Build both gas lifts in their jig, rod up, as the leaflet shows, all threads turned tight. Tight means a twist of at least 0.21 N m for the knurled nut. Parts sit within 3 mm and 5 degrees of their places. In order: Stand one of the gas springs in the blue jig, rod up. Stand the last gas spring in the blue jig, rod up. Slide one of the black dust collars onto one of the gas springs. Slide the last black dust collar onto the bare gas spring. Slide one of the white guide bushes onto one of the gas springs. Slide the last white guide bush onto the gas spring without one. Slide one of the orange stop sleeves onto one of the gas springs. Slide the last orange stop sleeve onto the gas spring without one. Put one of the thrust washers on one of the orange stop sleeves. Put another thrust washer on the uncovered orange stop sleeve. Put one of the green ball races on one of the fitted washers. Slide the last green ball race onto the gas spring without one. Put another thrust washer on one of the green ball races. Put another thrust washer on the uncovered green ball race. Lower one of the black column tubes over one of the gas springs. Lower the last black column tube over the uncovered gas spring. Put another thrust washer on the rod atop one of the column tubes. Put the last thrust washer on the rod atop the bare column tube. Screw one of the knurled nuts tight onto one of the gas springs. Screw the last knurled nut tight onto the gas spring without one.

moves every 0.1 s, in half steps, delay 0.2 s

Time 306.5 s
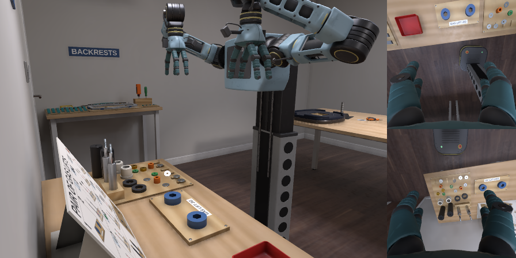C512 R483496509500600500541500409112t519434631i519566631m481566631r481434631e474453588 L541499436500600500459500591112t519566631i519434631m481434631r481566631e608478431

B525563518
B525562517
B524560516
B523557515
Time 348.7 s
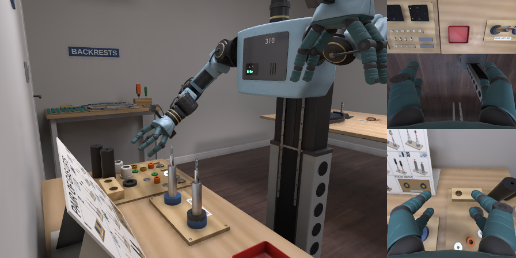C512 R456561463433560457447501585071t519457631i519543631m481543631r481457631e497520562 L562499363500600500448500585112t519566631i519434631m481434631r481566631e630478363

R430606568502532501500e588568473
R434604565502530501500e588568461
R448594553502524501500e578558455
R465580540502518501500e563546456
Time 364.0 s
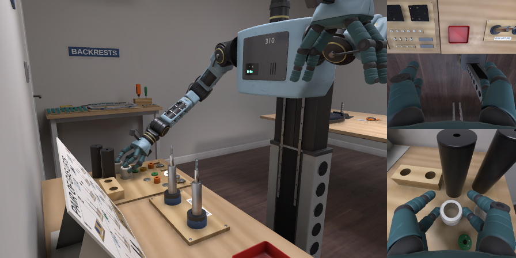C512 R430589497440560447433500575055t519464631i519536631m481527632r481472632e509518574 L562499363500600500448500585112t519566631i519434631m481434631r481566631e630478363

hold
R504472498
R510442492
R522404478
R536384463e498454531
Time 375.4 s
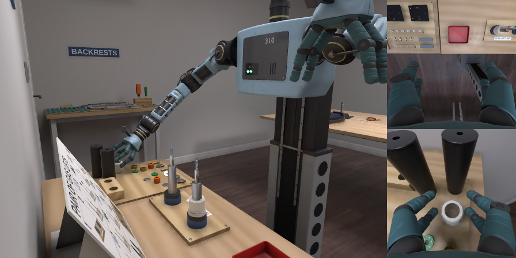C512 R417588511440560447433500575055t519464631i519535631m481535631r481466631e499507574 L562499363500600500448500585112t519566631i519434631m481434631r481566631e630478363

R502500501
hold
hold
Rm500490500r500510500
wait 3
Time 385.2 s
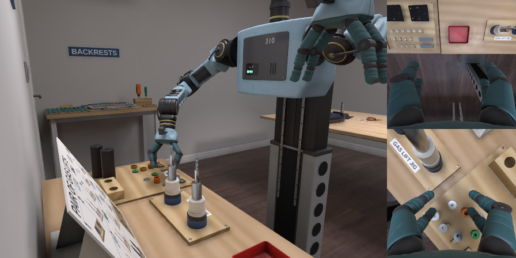C512 R473581475495593464401500512061t519462631i519539631m481539631r481462631e494511567 L562499363500600500448500585112t519566631i519434631m481434631r481566631e630478363

R467538555544492496500
R475542543536494498500
R483538529523496500500
R493524517513498501500
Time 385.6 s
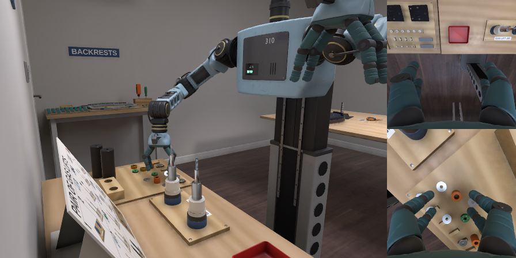C512 R467587485500599489400500507061t519462631i519539631m481539631r481462631e491514562 L562499363500600500448500585112t519566631i519434631m481434631r481566631e630478363

hold
hold
hold
R502510501500500500500t500505500i500495500m500495500r500505500
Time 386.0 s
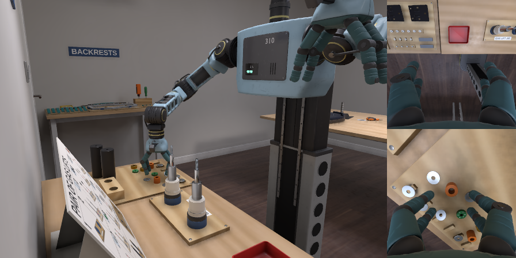C512 R465591489500600500400500506061t519462631i519539631m481539631r481462631e491516559 L562499363500600500448500585112t519566631i519434631m481434631r481566631e630478363

R502518501
R502524501t500505500i500495500m500495500r500505500
R502524501t500505500i500495500m500495500r500505500
R502520501t500505500i500495500m500495500r500505500
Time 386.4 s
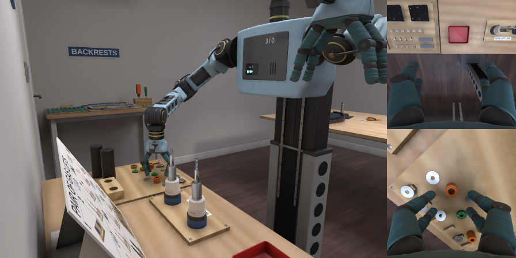C512 R465593489500600500400500506055t519465631i519536631m481536631r481464631e491517558 L562499363500600500448500585112t519566631i519434631m481434631r481566631e630478363

R501514503t500505500i500495500m500495500r500505500
R502508501t500505500i500495500m500495500r500505500
Rt500505500i500495500m500495500r500505500
Rt500505500i500495500m500495500r500505500
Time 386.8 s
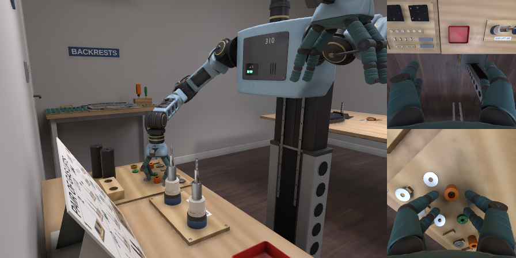C512 R465596489500600500400500506044t519471631i519531631m481531631r481470631e491518557 L562499363500600500448500585112t519566631i519434631m481434631r481566631e630478363

Rt500505500i500495500m500495500r500505500
Rt500505500i500495500m500495500r500505500
Rt500505500i500495500m500495500r500505500
Rt500505500i500495500m500495500r500505500
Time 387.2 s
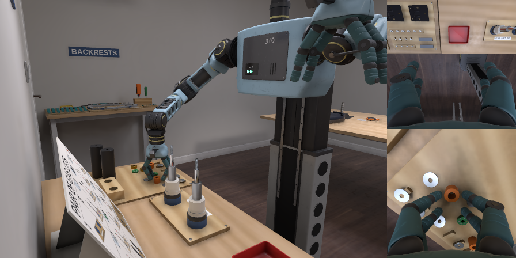C512 R465597489500600500400500506032t519477631i519525631m481525631r481475631e491518557 L562499363500600500448500585112t519566631i519434631m481434631r481566631e630478363

Rt500505500i500495500m500495500r500505500
Rt500502500i500498500m500495500r500505500
Rt500499500i500501500m500495500r500505500
Rm500495500r500505500
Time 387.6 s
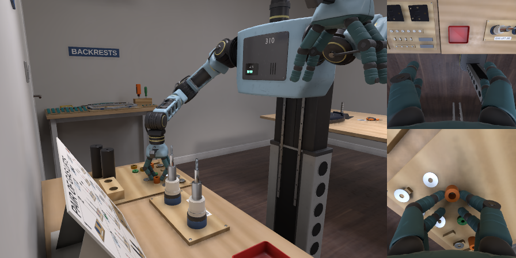C512 R465597489500600500400500506022t519482631i519521631m481519631r481481631e491518557 L562499363500600500448500585112t519566631i519434631m481434631r481566631e630478363

Rm500495500r500505500
Ri500499500m500495500r500505500
Rm500495500r500505500
Rm500495500r500505500
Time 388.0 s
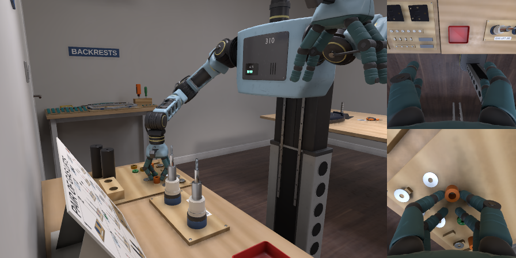C512 R465597489500600500400500506024t519481631i519522631m481515631r481486631e491518557 L562499363500600500448500585112t519566631i519434631m481434631r481566631e630478363

Rm500495500r500505500
Rm500495500r500505500
Rt500505499i500493498m500495498r500505498
Rt500511496i500483494m500486493r500514493
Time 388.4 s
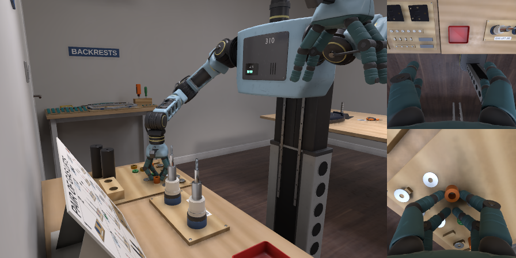C512 R465597489500600500400500506024t519481631i519521631m481508631r481492631e491518557 L562499363500600500448500585112t519566631i519434631m481434631r481566631e630478363

R501498503t500517494i500475490m500478487r500521487
R501492503t500516493i500475489m500478486r500522486
R501484503
R502478501m500479487r500521487
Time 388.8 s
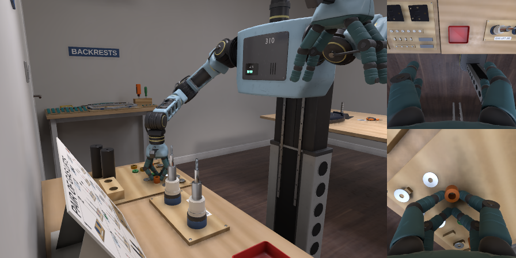C512 R465597489500600500400500506019t519484631i519519631m481506631r481495630e491518557 L562499363500600500448500585112t519566631i519434631m481434631r481566631e630478363

R502476501
R502482501
hold
hold
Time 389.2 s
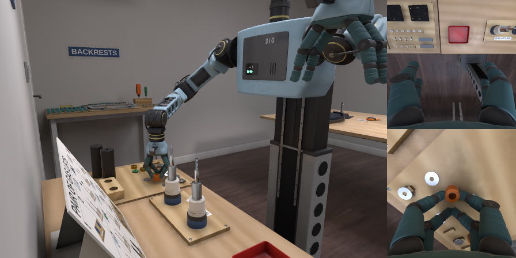C512 R465594489500600500400500506018t519484630i519519631m481505630r481495630e491517558 L562499363500600500448500585112t519566631i519434631m481434631r481566631e630478363

hold
hold
R508476486
R518452469
R532420447
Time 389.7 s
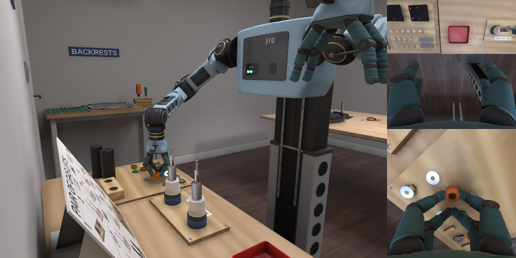C512 R465593489500600500400500506018t519484630i519519631m481505630r481495630e491517558 L562499363500600500448500585112t519566631i519434631m481434631r481566631e630478363

R541400434
R546386425e473502451
R548382422
R549380420
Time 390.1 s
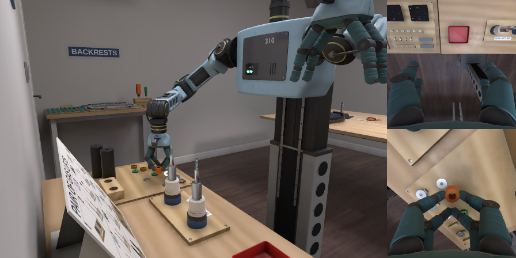C512 R469583482500600500400500506018t519484630i519519631m481505630r481495630e489517556 L562499363500600500448500585112t519566631i519434631m481434631r481566631e630478363

R551380421
R552380419e457484407
R553384418e447458401
R557398408e444440390
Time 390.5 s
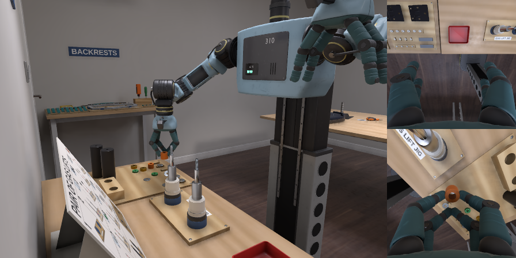C512 R476564469500600500400500506018t519484630i519519631m481505630r481495630e484518545 L562499363500600500448500585112t519566631i519434631m481434631r481566631e630478363

R563418398e452432381
R570450386e464430372
R577478378e481434368
R579500375e503456365
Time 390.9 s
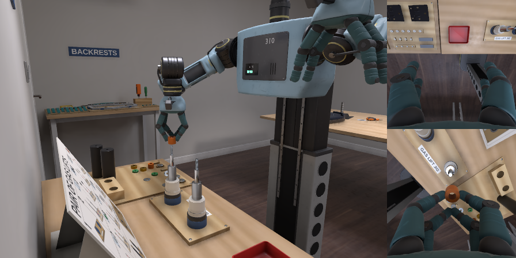C512 R485547455499600500400499506018t519484630i519519631m481505630r481495630e476511529 L562499363500600500448500585112t519566631i519434631m481434631r481566631e630478363

R578510376e523476367
R568514392
R556512412
R535508444
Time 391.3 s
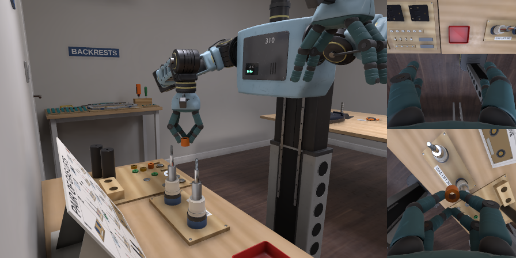C512 R497545435500600501400500506018t519484630i519519631m481505630r481495630e475503507 L562499362500600500448500585112t519566631i519434631m481434631r481566631e630478363

R519504472
hold
hold
hold
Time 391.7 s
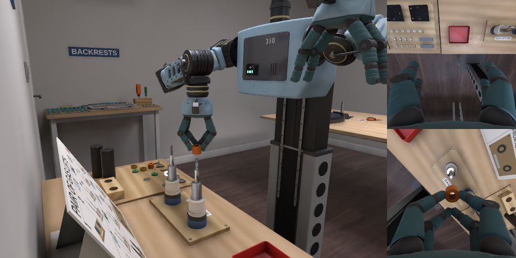C512 R504546423500600501400500506018t519484630i519519631m481505630r481495630e480502495 L562499362500600500448500585112t519566631i519434631m481434631r481566631e630478363

hold
R502498489
R500498477
R499498469
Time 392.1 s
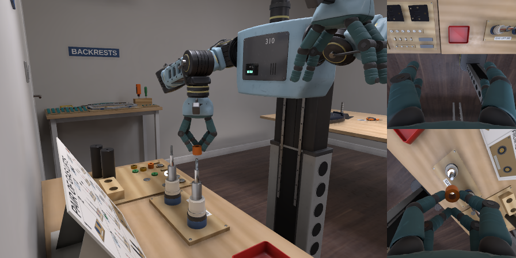C512 R504547423500600500400500506018t519484630i519519631m481505630r481495630e480502495 L562499362500600500448500585112t519566631i519434631m481434631r481566631e630478363

R499498469
R499502478
R500506488
R499510497
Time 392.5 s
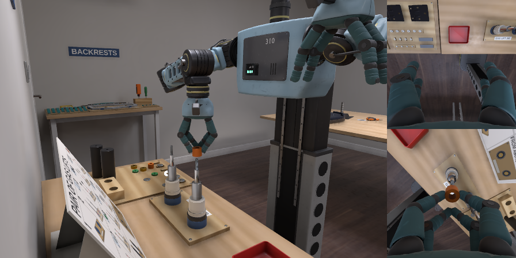C512 R504547419500600500400500506018t519484630i519519631m481505630r481495630e482502491 L562499362500600500448500585112t519566631i519434631m481434631r481566631e630478363

R501516503
R501526503
R501536503
R501538503
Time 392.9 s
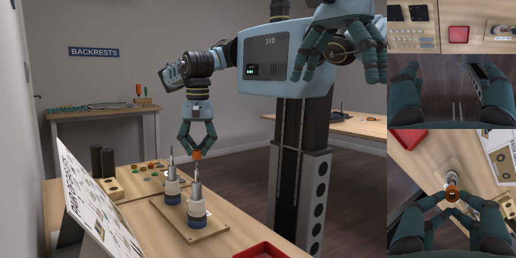C512 R504548417500600500400500506018t519484630i519519631m481505630r481495630e482502490 L562499362500600500448500585112t519566631i519434631m481434631r481566631e630478363

R501534503
R501530503
R500526504
R501530503
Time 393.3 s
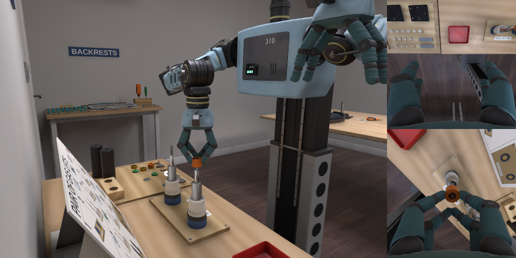C512 R504554417500600500400500506018t519484630i519519631m481505630r481495630e483504490 L562499362500600500448500585112t519566631i519434631m481434631r481566631e630478363

R501536503
R501540503
R501540503
R501528503
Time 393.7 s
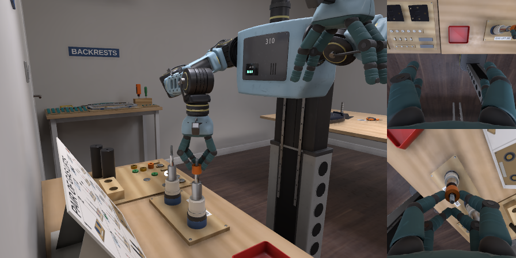C512 R504558417500600500400500506018t519484630i519519631m481505630r481495630e484506491 L562499362500600500448500585112t519566631i519434631m481434631r481566631e630478363

hold
Rt500514494i500474488
hold
hold
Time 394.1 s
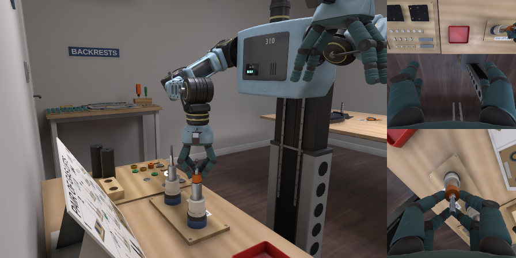C512 R504564417500600500400500506018t519484630i519519631m481505630r481495630e485509491 L562499362500600500448500585112t519566631i519434631m481434631r481566631e630478363

Rt500511496i500480492m500484491r500516491
Rt500504499i500493498m500494497r500506497
Rt500499500i500501500m500501500r500499500
Rt500497500i500503500m500503500r500497500
Rt500495500i500505500m500505500r500495500
Rt500482500i500517499m500523500r500477500
Rt500479501i500521500m500529501r500471501
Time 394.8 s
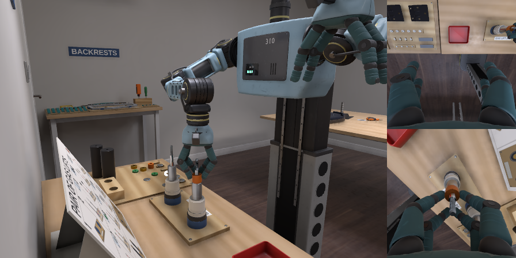C512 R504564417500600500400500506022t519482631i519520631m481507631r481493631e485509491 L562499362500600500448500585112t519566631i519434631m481434631r481566631e630478363

Rt500486500i500513500r500475500
Ri500505500
hold
R500496504
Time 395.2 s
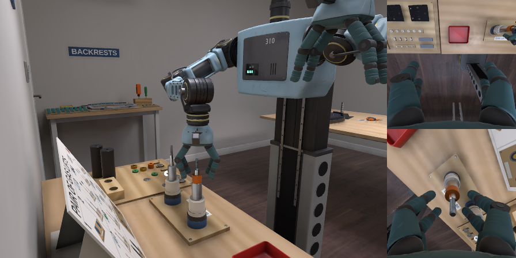C512 R504564417500600500400500506059t519463631i519538631m481532632r481468632e485509491 L562499362500600500448500585112t519566631i519434631m481434631r481566631e630478363

R497474510e489484503
R492450521
R480430549
R465422579500502500500
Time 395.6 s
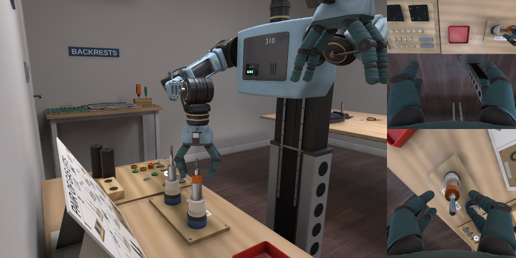C512 R504564417500600500400500506060t519462631i519538631m481537632r481462631e485508492 L562499362500600500448500585112t519566631i519434631m481434631r481566631e630478363

R454424605
R446432619
R444452627503502499500
R442476630503504499500e470486629
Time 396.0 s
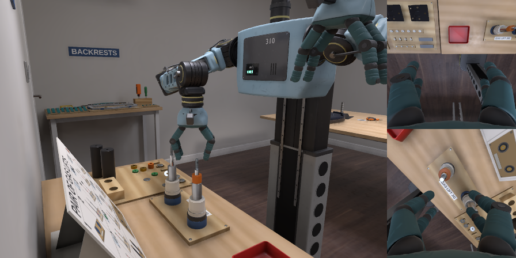C512 R499552427500600499400500507060t519462631i519538631m481537632r481462631e478505501 L562499362500600500448500585112t519566631i519434631m481434631r481566631e630478363

R442506630e481486635
R442530630
R443550629503502499500
R444560630
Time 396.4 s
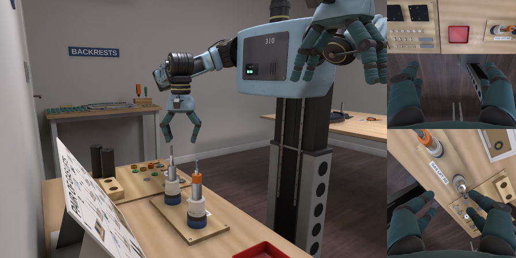C512 R491546444500600499400500508060t519462631i519538631m481537632r481462631e472502521 L562499362500600500448500585112t519566631i519434631m481434631r481566631e630478363

R444564627502504501500
R445564625
R446564624
R446564624500502500500
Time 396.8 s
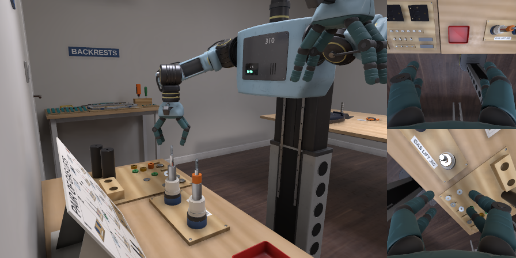C512 R481555466500600499400500509060t519462631i519538631m481537632r481462631e475501543 L562499363500600500448500585112t519566631i519434631m481434631r481566631e630478363

R446564624500502500500
R446564624502504501500
R446564624
R444564623
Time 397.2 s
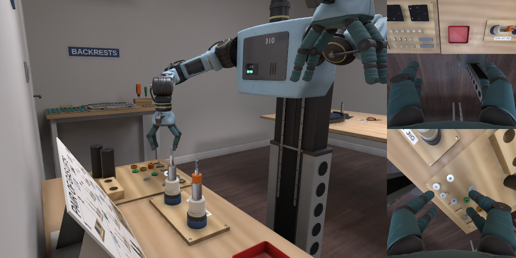C512 R472566485500600499401500511060t519462631i519538631m481537632r481462631e481498561 L562499363500600500448500585112t519566631i519434631m481434631r481566631e630478363

R444564623500502500500
R446564624500504500500
R446564624
R449564618
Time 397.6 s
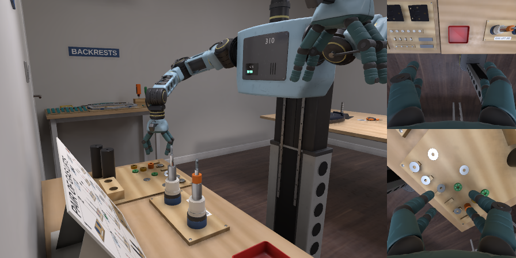C512 R463576505500600500401500512060t519462631i519538631m481537632r481462631e488492571 L562499363500600500448500585112t519566631i519434631m481434631r481566631e630478363

R456560597501502503500
R470556571
R485538542
R493522519
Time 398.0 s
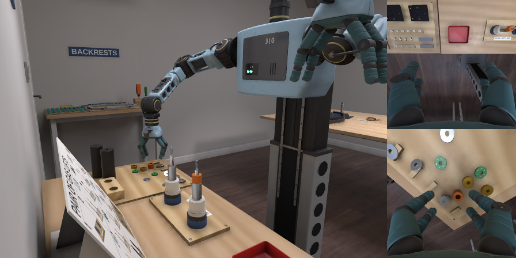C512 R456585521501600500401501514060t519462631i519538631m481537632r481462631e492490575 L562499363500600500448500585112t519566631i519434631m481434631r481566631e630478363

hold
hold
hold
R502498501
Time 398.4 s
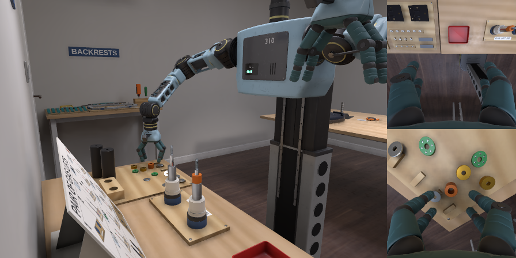C512 R452592528500600500401500514060t519462631i519538631m481537632r481462631e492491575 L562499363500600500448500585112t519566631i519434631m481434631r481566631e630478363

R502502501t500505500i500495500m500495499r500505500
R503510499
R503518499t500505500i500495500m500495500r500505500
R504522498t500505500i500495500m500495500r500505500
R503520499t500505500i500495500m500495500r500505500
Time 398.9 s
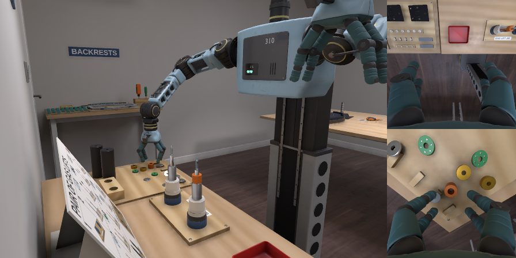C512 R452593528500600500401500514053t519466631i519535631m481534631r481466631e492491575 L562499363500600500448500585112t519566631i519434631m481434631r481566631e630478363

R502514501t500505500i500495500m500495500r500505500
R502510501t500505500i500495500m500495500r500505500
Rt500505500i500495500m500495500r500505500
Rt500505500i500495500m500495500r500505500
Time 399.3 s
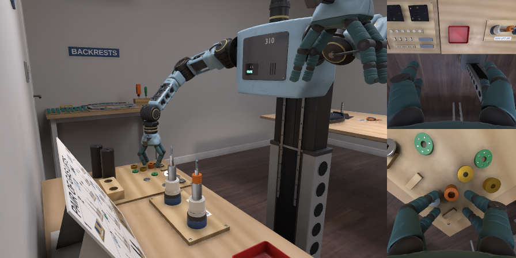C512 R453596528500600500401500514043t519471631i519530631m481529631r481470631e491493574 L562499363500600500448500585112t519566631i519434631m481434631r481566631e630478363

Rt500505500i500495500m500495500r500505500
R502498501t500505500i500495500m500495500r500505500
Rt500505500i500495500m500495500r500505500
Rt500505500i500495500m500495500r500505500
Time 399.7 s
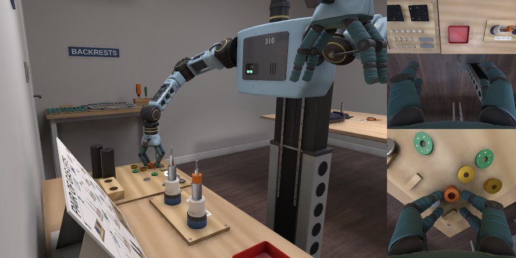C512 R453596528500600500401500514030t519478631i519524631m481523631r481476631e491493574 L562499363500600500448500585112t519566631i519434631m481434631r481566631e630478363

Rt500505500i500495500m500495500r500505500
Rt500499500i500499500m500495500r500505500
Rm500495500r500505500
Rm500495500r500505500
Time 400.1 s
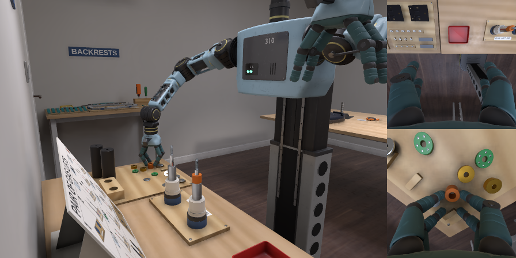C512 R453596528500600500401500514023t519482631i519521632m481517631r481482631e491493574 L562499363500600500448500585112t519566631i519434631m481434631r481566631e630478363

Ri500500499m500495500r500505500
Rm500495500r500505500
Rm500495500r500505500
Rm500495500r500505500
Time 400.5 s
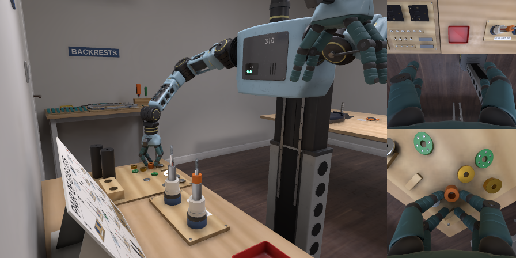C512 R453596528500600500401500514025t519480631i519521631m481511631r481488631e491493574 L562499363500600500448500585112t519566631i519434631m481434631r481566631e630478363

Rm500495500r500505500
Rm500498500r500503500
Rt500507498i500490497m500492496r500508496
Rt500513495i500481493m500483490r500517490
Rt500517493i500475490m500477486r500523486
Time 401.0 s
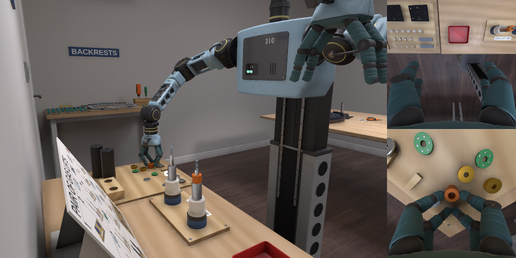C512 R453596528500600500401500514025t519480631i519521631m481507631r481493631e491493574 L562499363500600500448500585112t519566631i519434631m481434631r481566631e630478363

R502496501r500521487
R502490501m500479487
R502482501t500514495
R502476501
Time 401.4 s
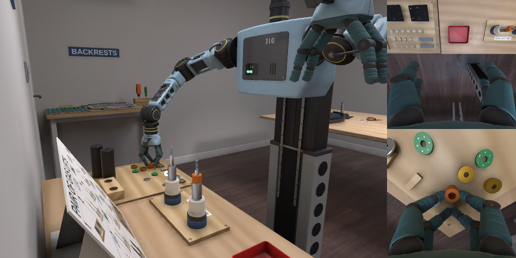C512 R453596528500600500401500514020t519483630i519519630m481505630r481495630e491493574 L562499363500600500448500585112t519566631i519434631m481434631r481566631e630478363

R502478501
R502484501
hold
hold
